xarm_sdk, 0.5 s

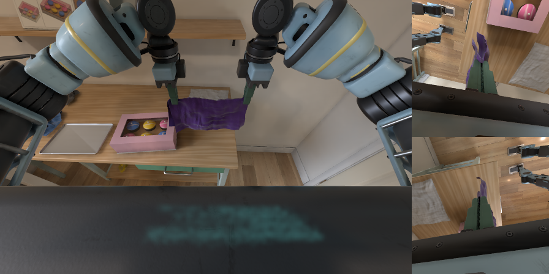R 446 -128 308, 0 1 -100, -100 0 0, 2. L 446 98 307, -1 -1 -100, 100 2 -1, 2. Base. Head 0 52. Camera 85 0 575, 62 0 -79, 0 -100 0
right.set_servo_cartesian([445.6, -128.2, 308.2, -179.7, 0.8, -90.1])
right.set_gripper_position(15)
left.set_servo_cartesian([445.5, 98.2, 307.3, -179.3, 0.6, 90.9])
left.set_gripper_position(16)
base.move(0.0, 0.0, 0.0)
head.move(0.0, 52.0)

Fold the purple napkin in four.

right.set_servo_cartesian([445.9, -128.0, 308.1, -179.9, 0.7, -90.2])
right.set_gripper_position(0)
left.set_servo_cartesian([446.4, 98.0, 306.5, -179.3, 0.5, 90.9])
left.set_gripper_position(9)
head.move(-0.1, 52.0)
